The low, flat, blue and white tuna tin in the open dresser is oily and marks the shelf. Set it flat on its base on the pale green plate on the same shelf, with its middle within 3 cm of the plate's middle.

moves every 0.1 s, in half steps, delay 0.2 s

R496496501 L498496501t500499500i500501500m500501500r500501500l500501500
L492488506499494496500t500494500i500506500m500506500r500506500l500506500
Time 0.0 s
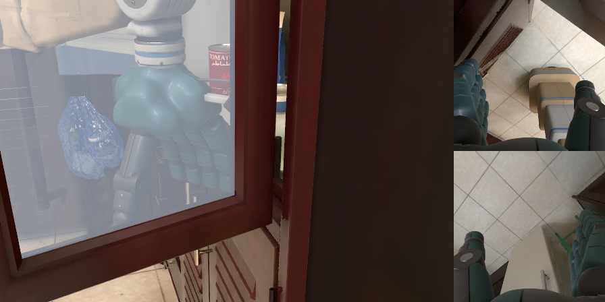C523 R451555268500600500546500589156t500404681i543593684m514593684r486593684l457593684e373493301 L477577391499600500453500411157t500597680i543407683m514407683r486407683l457407683e408521436

L486474512499486490500t500488500i500512500m500512500r500512500l500512500
L481464521498478486500t500489500i500512500m500512500r500512500l500512500
L482458528499474483500t500490500i500511500m500511500r500511500l500511500
R495496504 L484458537500472482500t500490500i500511500m500511500r500511500l500511500
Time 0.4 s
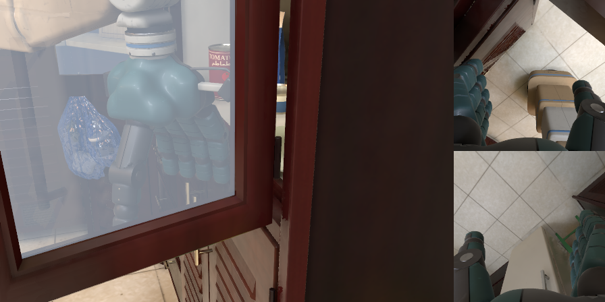C523 R451555268500600500546500589156t500404681i543593684m514593684r486593684l457593684e373493301 L476575393503600500458501409152t500591681i543413684m514413684r486413684l457413684e405523437

L491456545503470482500t500490500i500511500m500511500r500511500l500511500
L501456551504468481500t500490499i500511500m500511500r500511500l500511500
L511456556505468478500t500491499i500509500m500509500r500509500l500509500
L523456562505470478500t500491499i500504500m500504500r500504500l500504500
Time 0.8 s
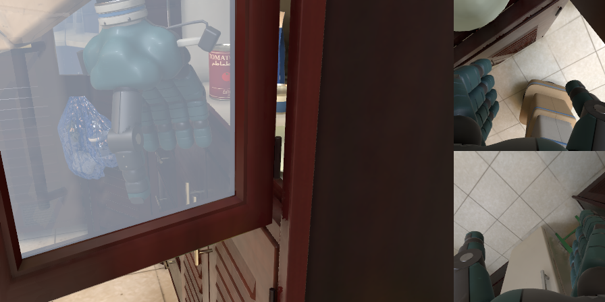C523 R451555268500600500546500589156t500404681i543593684m514593684r486593684l457593684e373493301 L474565402518598503482506402122t500577681i543429684m514429684r486429684l457429684e397527441

L535452567505470478500t500497500i500503500m500503500r500503500l500503500
L544450570506470476500t500496500
L548448572509470477500t500498500i500501500m500501500r500501500l500501500
L546448573509470477500t500491500i500503500m500503500r500503500l500503500
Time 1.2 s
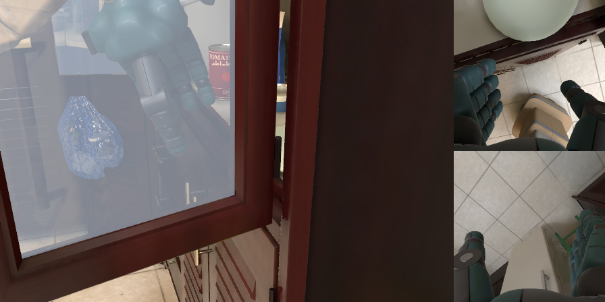C523 R451555268500600500546500589156t500404681i543593684m514593684r486593684l457593684e374493301 L481555415533594512506510401108t500570681i543435684m514435684r486435684l457435684e395528448

L540452576510470478500t500499500i500500499m500500499r500500499l500500499
L529464575512470480500t500493500i500503500m500503500r500503500l500503500
L522474573512470480500t500501500i500499500m500499500r500499500l500499500
L518484568511472483500
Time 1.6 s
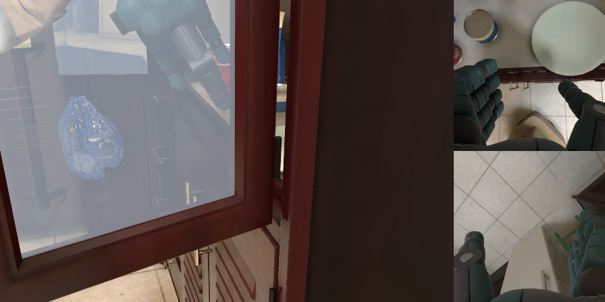C523 R451555268500600500546500589156t500404681i543593684m514593684r486593684l457593684e374493301 L491545432544586527531514406103t500565681i543437683m514437683r486437683l457437683e401525457

L516494562513474484500i500499500m500499500r500499500l500499500
L515500555512476487500
L517506548509480489500
L514504532508488494500
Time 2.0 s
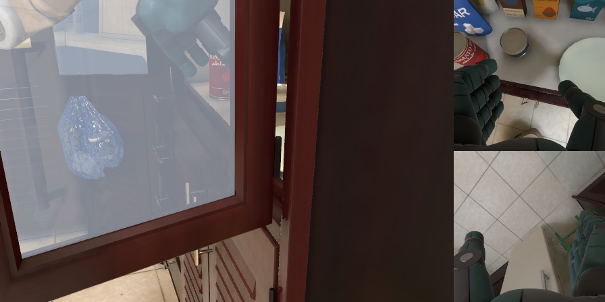C523 R451555268500600500546500589156t500404681i543593684m514593684r486593684l457593684e374493301 L495543447547577543551516416103t500565681i543437684m514437684r486437684l457437684e403524463

hold
R494496500
hold
hold
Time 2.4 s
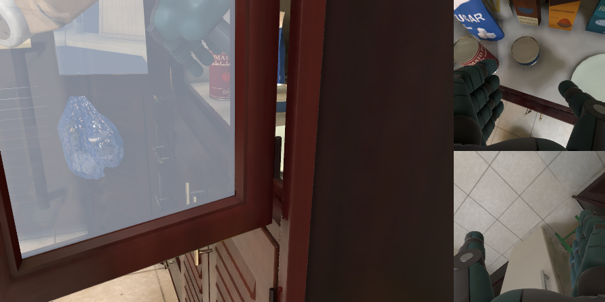C523 R451555268500600500546500589156t500404681i543593684m514593684r486593684l457593684e374493301 L498544453546574549558517420103t500566681i543437684m514437684r486437684l457437684e403523464

hold
hold
L496494498
hold
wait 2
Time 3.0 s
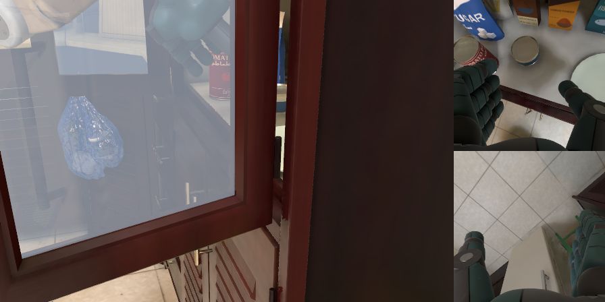C523 R451555268500600500546500589156t500404681i543593684m514593684r486593684l457593684e374493301 L498544452546574549558517420103t500566681i543437684m514437684r486437684l457437684e403523464

L517512517500494500500
L537528534500488500500
L549536545498486501500
L550536547497484503500
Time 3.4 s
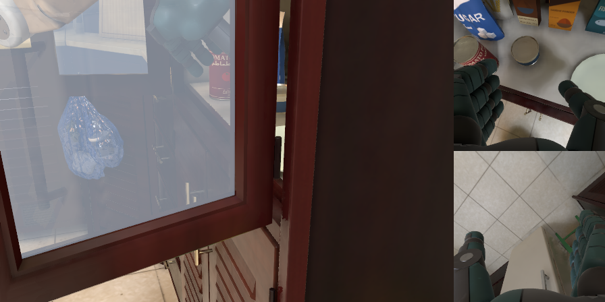C523 R451555268500600500546500589156t500404681i543593684m514593684r486593684l457593684e374493301 L499545454545574550559517421103t500566681i543437684m514437684r486437684l457437684e405523465

L545532544497486503500
L534524534498490501500
L517510520498494501500
L502498506
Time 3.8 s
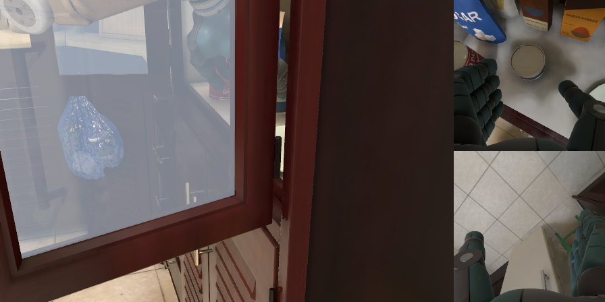C523 R451555268500600500546500589156t500404681i543593684m514593684r486593684l457593684e373493301 L510554464537575554568518428103t500566681i543437684m514437684r486437684l457437684e413517468

hold
hold
L507504512500498500500
L518514524500494500500
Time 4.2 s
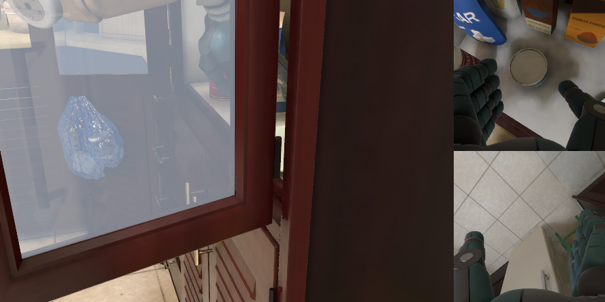C523 R451555268500600500546500589156t500404681i543593684m514593684r486593684l457593684e373493301 L513556466535576555569518430103t500566681i543437684m514437684r486437684l457437684e416515468

L524518529498492501500
L524516529497492503500
L520512530498492501500
L518508527498494501500
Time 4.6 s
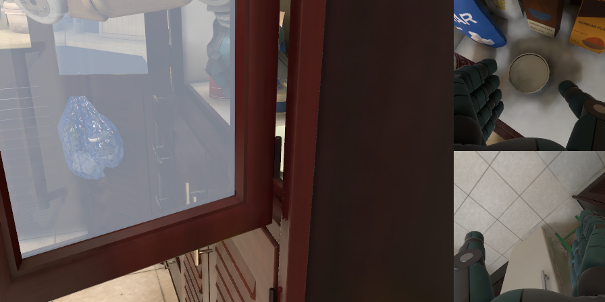C523 R451555268500600500546500589156t500404681i543593684m514593684r486593684l457593684e373493301 L517559471533576556572518433103t500566681i543437684m514437684r486437684l457437684e419513468

L511506522498496501500
L507502518500496500500
L501500510
hold
